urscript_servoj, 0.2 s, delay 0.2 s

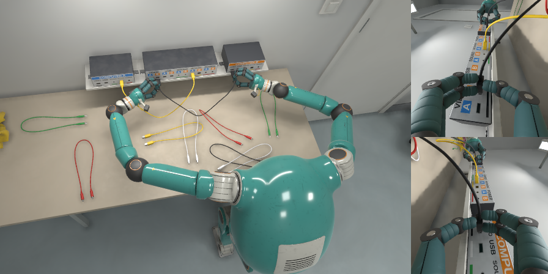R joints 86 55 -56 103 13 0 61, 616 51 194, 46 89 4, -3 -3 100, 5, tips 0 -12 130, 12 11 131, -12 10 131. L joints 55 82 -28 62 2 71 82, 615 399 196, 48 -87 9, 4 -8 -100, 5, tips 0 12 130, 12 -9 131, -12 -10 130. Torso joints 355. Base. Camera -224 472 1347, 42 -18 -89, -20 -97 10
servoj([1.4953, 0.9635, -0.9858, 1.7900, 0.2199, -0.0078, 1.0655]) # right
rq_move(245) # right
set_thumb([0.000, -0.012, 0.130]) # right
set_index([0.012, 0.011, 0.131]) # right
set_middle([-0.012, 0.010, 0.131]) # right
servoj([0.9672, 1.4270, -0.4821, 1.0795, 0.0374, 1.2335, 1.4241]) # left
rq_move(245) # left
set_thumb([0.000, 0.012, 0.130]) # left
set_index([0.012, -0.009, 0.131]) # left
set_middle([-0.012, -0.010, 0.130]) # left
set_torso([0.355])
set_base([0.000, 0.000, 0.0000])

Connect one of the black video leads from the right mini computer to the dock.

servoj([1.5200, 0.9555, -1.0063, 1.7418, 0.2276, 0.0236, 1.0705]) # right
rq_move(255) # right
set_thumb([0.000, 0.012, 0.111]) # right
set_index([0.012, -0.011, 0.113]) # right
set_middle([-0.012, -0.010, 0.117]) # right
servoj([1.0302, 1.3920, -0.5093, 1.0191, 0.0014, 1.2489, 1.4432]) # left
rq_move(255) # left
set_thumb([0.000, -0.011, 0.111]) # left
set_index([0.012, 0.012, 0.112]) # left
set_middle([-0.012, 0.007, 0.121]) # left
set_base([0.000, 0.000, 0.0004])
